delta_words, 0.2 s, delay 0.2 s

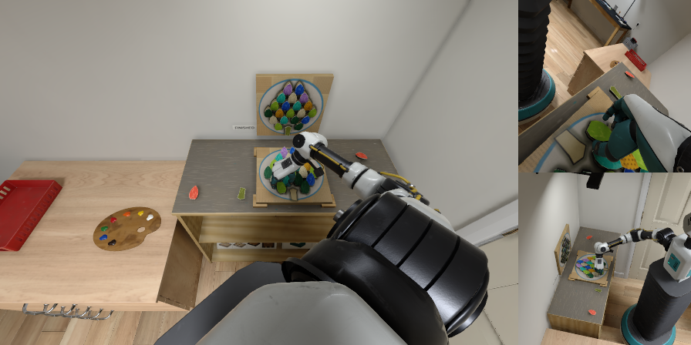R 89 697 475, 0 100 0, -97 0 -23, 26, tips 15 18 124, 15 75 125, 7 43 74, -10 40 66, -21 39 59. Base. Head -40 52. Camera 746, 0 79 61, 100 0 0

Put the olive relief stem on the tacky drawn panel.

R left 66 up 29 near 3 tipnear 9 cw 8 tipright 1 open 1t500500500i500500500m500500500r500500500l501500499 B500500500 E500500
